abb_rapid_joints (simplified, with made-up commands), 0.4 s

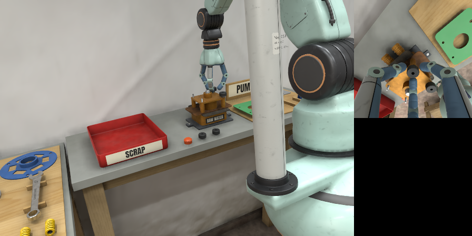R joints 0 20 107 0 47 161, 453 -1 112, -1 0 -100, -95 -31 1, 32, tips 0 -24 146, 21 12 147, -21 12 146. Torso joints 280. Base. Camera -411 515 408, 86 -35 -38, -41 -91 -9
MoveAbsJ [0.2,19.6,106.7,0.2,46.8,161.3], v10, fine, tool0;
g_MoveTo 32.3;
Set_thumb [0.0,-24.0,146.0];
Set_index [21.4,12.0,146.7];
Set_middle [-20.6,12.3,146.2];
Set_torso [279.9];
Set_base [0.0,0.0,0.0];

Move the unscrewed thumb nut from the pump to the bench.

MoveAbsJ [0.2,19.7,106.7,0.2,46.7,160.8], v10, fine, tool0;
g_MoveTo 27.6;
Set_thumb [0.0,-20.0,147.0];
Set_index [16.4,10.0,146.7];
Set_middle [-17.6,10.3,147.2];
Set_base [0.0,-0.1,0.0];
